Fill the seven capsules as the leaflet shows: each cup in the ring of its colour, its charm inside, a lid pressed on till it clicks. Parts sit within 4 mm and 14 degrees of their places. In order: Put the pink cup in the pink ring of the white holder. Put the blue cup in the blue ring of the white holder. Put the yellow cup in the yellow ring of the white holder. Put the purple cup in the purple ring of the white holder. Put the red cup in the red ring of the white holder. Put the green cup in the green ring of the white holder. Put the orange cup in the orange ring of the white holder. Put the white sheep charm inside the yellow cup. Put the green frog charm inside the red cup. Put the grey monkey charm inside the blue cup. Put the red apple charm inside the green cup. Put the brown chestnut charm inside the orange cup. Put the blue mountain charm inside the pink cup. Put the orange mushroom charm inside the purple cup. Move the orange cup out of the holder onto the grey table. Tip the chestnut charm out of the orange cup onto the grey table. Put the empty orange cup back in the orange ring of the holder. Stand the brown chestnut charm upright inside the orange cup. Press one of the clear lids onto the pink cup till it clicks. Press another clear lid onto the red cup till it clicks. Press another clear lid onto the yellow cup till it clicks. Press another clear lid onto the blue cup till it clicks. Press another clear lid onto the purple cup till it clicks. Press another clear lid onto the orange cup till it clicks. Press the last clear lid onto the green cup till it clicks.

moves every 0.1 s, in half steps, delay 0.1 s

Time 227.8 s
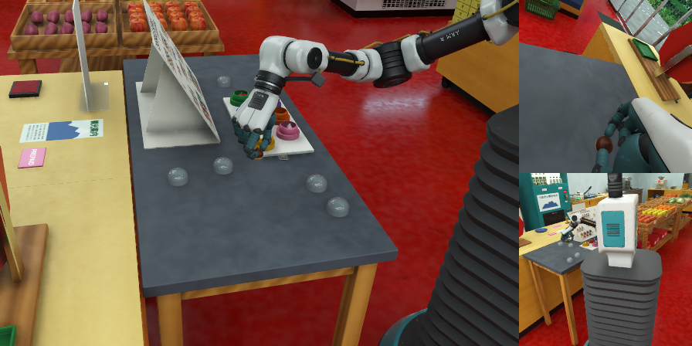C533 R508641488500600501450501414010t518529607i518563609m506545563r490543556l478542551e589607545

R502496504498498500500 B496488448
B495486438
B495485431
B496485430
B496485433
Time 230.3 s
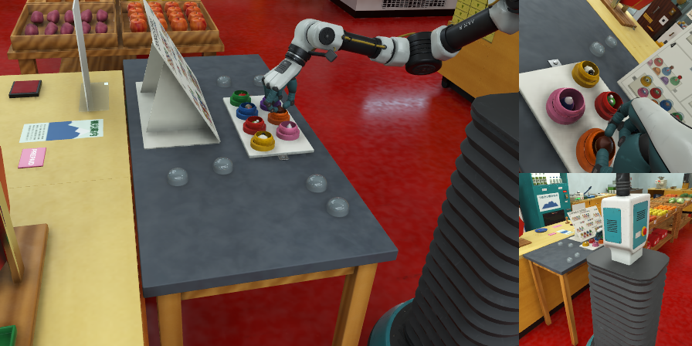C533 R523651560500600500422500438010t518529607i518563609m506545563r490543556l478542551e620612580

Rt500499500i500501500
Rt500496500i500504500
Rt500494500i500506500
Rt499497500i499505500m500499505r500499502l500499501
Rm500499506r500498506l501498505
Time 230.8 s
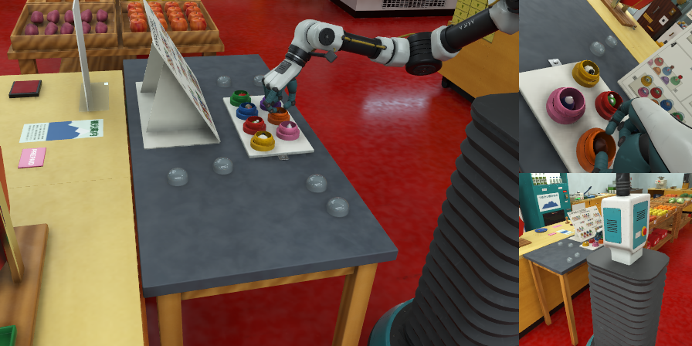C533 R523652560500600500422500438018t517524607i518568608m506545564r490543556l478542551e620612580

Rm500500506r500499505l500498504
Ri500500499m500500506r500499503l501498504
Rm500499505r500498503l500499504
Rm500499504r500498503
Rr500499503l500501503
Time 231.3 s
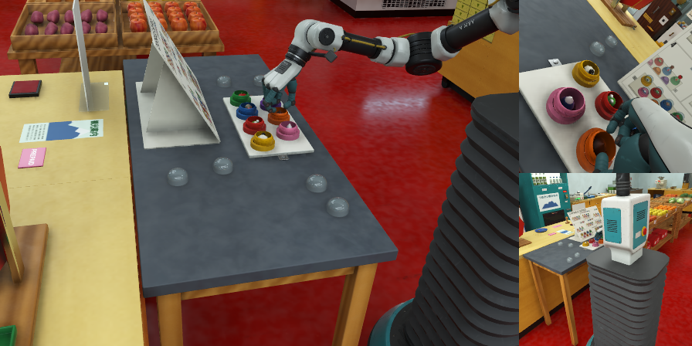C533 R523651560500600500422500438017t517525607i517569608m506543573r490539563l478539558e620612580

Rl501500502
Rr500501502
R502488498
R502472498
R502460498
R502460498
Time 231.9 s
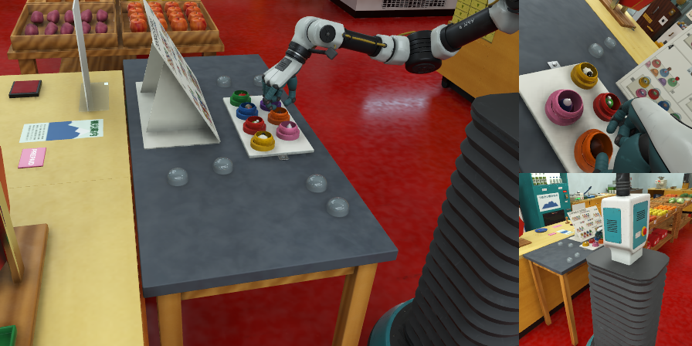C533 R523647560500600500422500438017t517525607i517569608m506543574r490540566l479539560e620610581

R502470498
hold
R502494498
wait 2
Rt504502501i500503502m500500501
Rt525515502i499521508m499499515r500499505l500500501
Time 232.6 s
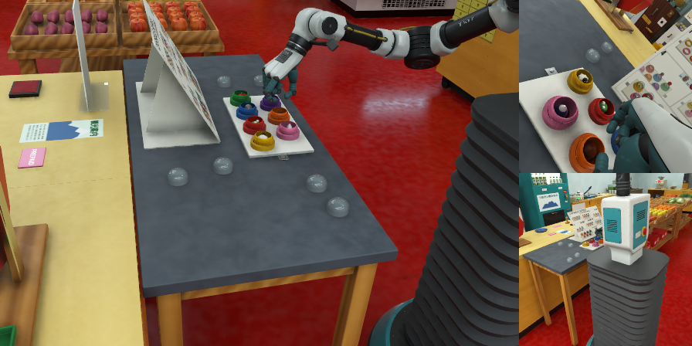C533 R523644560500600500422500438016t517525607i517569608m506543574r490540566l479539560e619609582

Rt544533495i501549505m498528545r498509535l499500513
Rt544550482i504558494m497581544r493551554l492522540
Rt522557470i508550481m499601514r492596530l483565536
Rt494549470i509526484m500575486r495588499l480578511
Rt487530480i506510491l485558486
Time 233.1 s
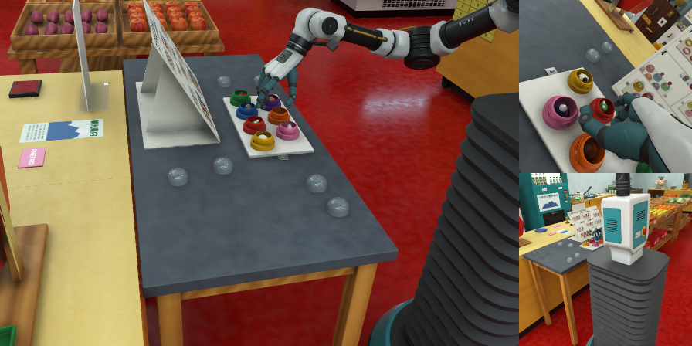C533 R523644560500600500422500438036t570583587i522638603m504632619r483612619l467581605e619609582

Rt494511491i502499502m501507494
Rt498494504i494477519m500479512r500494504l498504496
Rt494478513i491445530m499431514r502455517l503479513
Rt483464513i492420522m501404481r505414496l512442512
Rt471456503i497435508m502426454r507417459l519425481
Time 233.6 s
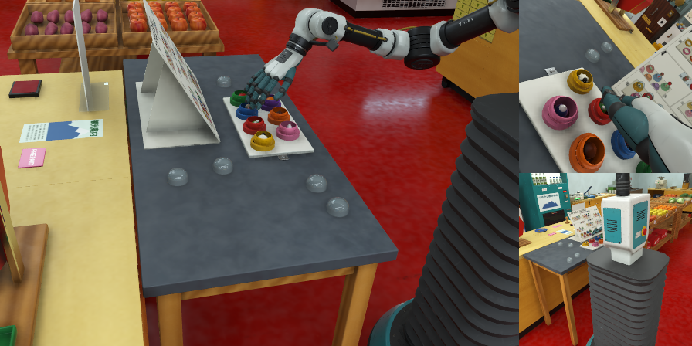C533 R523644560500600500422500438000t554589585i518605624m503597625r484608619l459606598e619609582

Rt472464495m503468456r505452451l515445459
Rt482477494i501489498r502488470l510480462
Rt491490497i500498499m500499494
Rt497497499i500498500m500500497r500500494l501500495
R502492498500504500500t497498499i500494498
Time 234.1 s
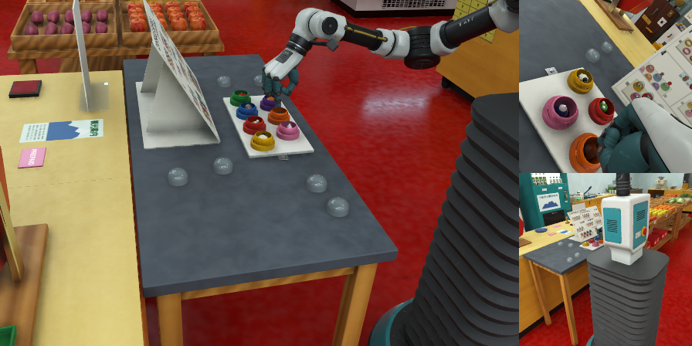C533 R523644560500600500422500438000t523546582i517553626m506544576r490540571l477539561e619609582

R502486498500510500500i500497499
R502482498500516500500i501496499
R502480498500520500500i500497499
R504478500502520500500
R504480500502516500500i500499500
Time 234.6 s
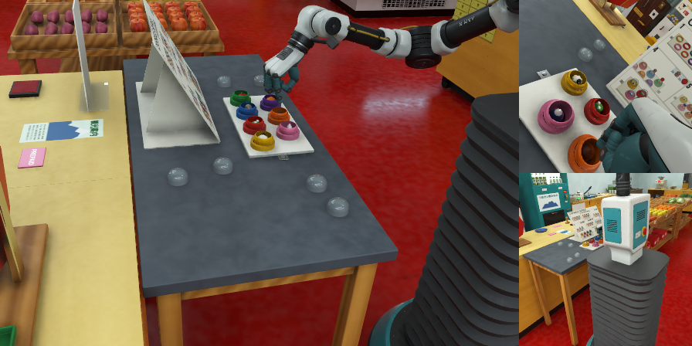C533 R523641560500600500415500447000t521545581i517547624m506544574r490540566l478538560e621609584

R504484500500510500500
Ri500501500
hold
hold
R506516492
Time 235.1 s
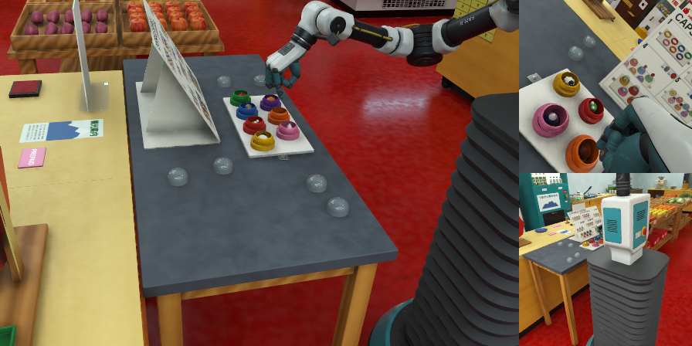C533 R524639561500600500412500453000t521544581i517548624m506544574r490540566l478538560e621608585

R510534486
R510538486
R506528492
R502520496
R500514500
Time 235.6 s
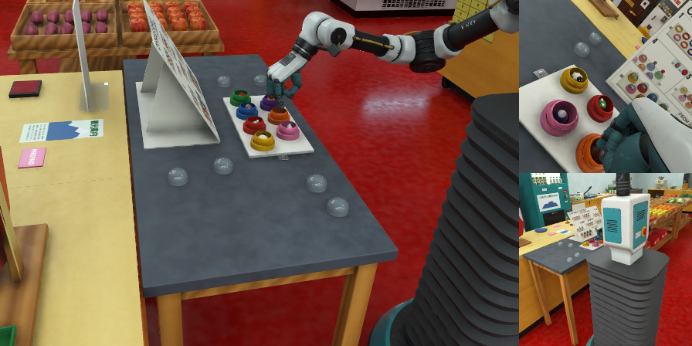C533 R525647559500600500412500453000t521544581i517548624m506544574r490540566l478538560e623612582

R498504502
R498496504
R498478504
R500464502
R498452504
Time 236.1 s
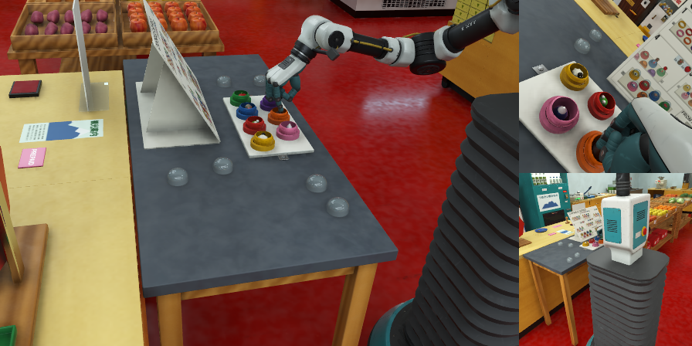C533 R524646560500600500412500453000t521544581i517548624m506544574r490540566l478538560e623611582

R498454506
R498468502
hold
R502496498
hold
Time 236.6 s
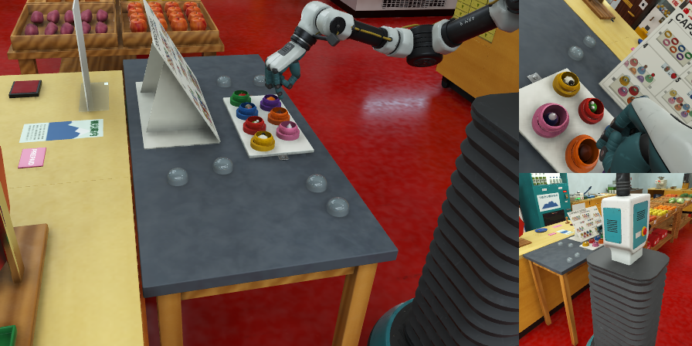C533 R523639561500600500412500453000t521545581i517548624m506544574r490540566l478538560e621608584

hold
R488496512500508500500
R470496530500518500500
R451496545500528502500
R439496557502534502500
R431496563502538500500
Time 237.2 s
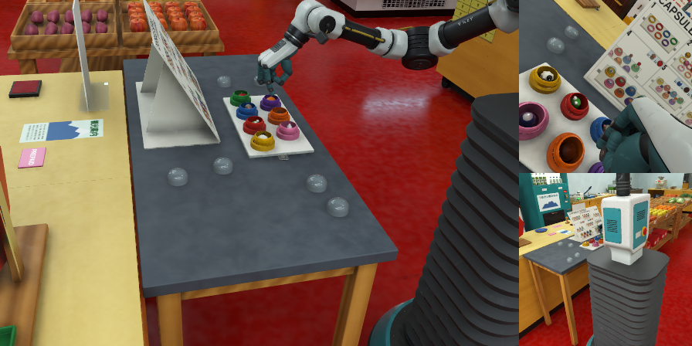C533 R514639569500600500405500468000t521544581i517548624m506544574r490540566l478538560e615609579

R431494563500538500500
R435494561500538502500
R441494557502534502500
R455494545504528502500
R470494530504518502500
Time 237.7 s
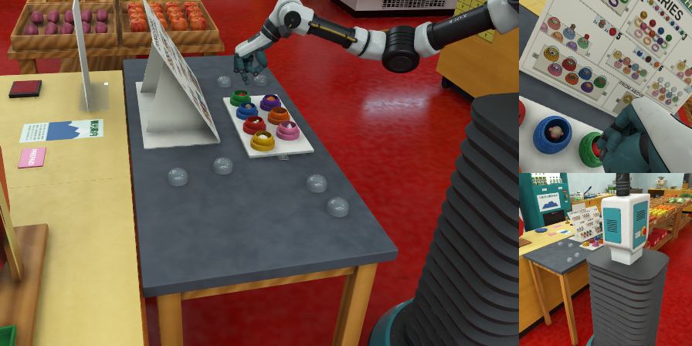C533 R498639584500600499400500498000t521544581i517548624m506544574r490540566l478538560e599605567

R486496514502510502500
hold
hold
hold
hold
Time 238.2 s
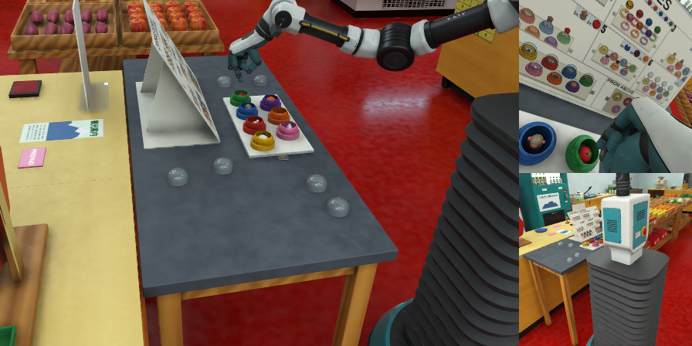C533 R496639586500600500400500502000t521544581i517548624m506544574r490540566l478538560e597604565

R512514498
R520530498
R522534498
R514522498500502500500
R508518498
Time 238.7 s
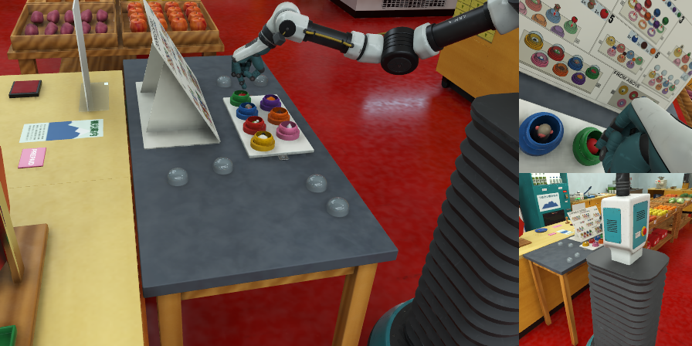C533 R499645586500600500400500503000t521544581i517548624m506544574r490540566l478538560e601607567

R502514498
R498508500
R494498500
R494494502
R496490502
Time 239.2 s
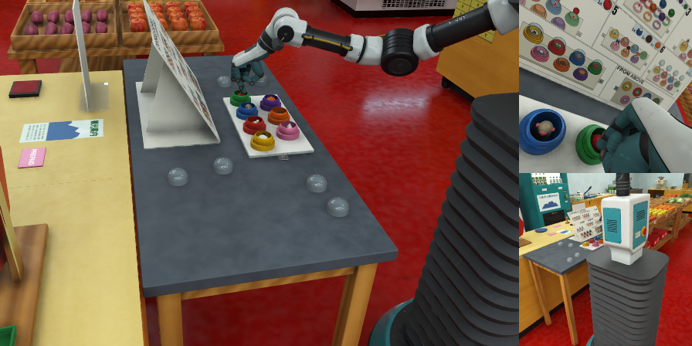C533 R498648587500600500400500503000t521545581i517548624m506544574r490540566l478538560e599607565

R498478500
R498464498
R496454498
R496456498
R498468498
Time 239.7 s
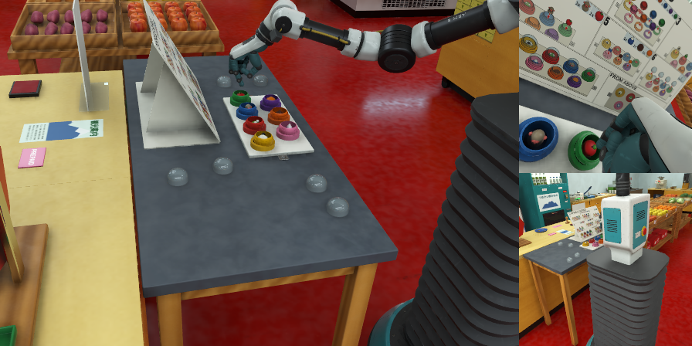C533 R496641587500600500400500503000t521544581i517548624m506544574r490540566l478538560e597604565

hold
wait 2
R502496498
R504496494500498500500
R508496474500496500500
R517496450500494500500
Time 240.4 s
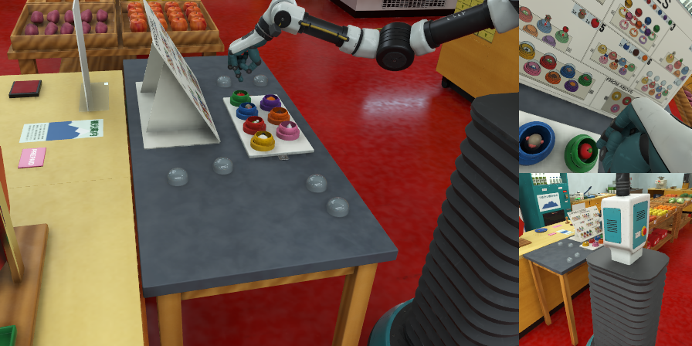C533 R496639587500600500400500503000t521544581i517548624m506544574r490540566l478538560e597603565

R523496422500490500500
R527496402500488500500
R530498392500488500500
R530498390500488500500
R529496396500486498500
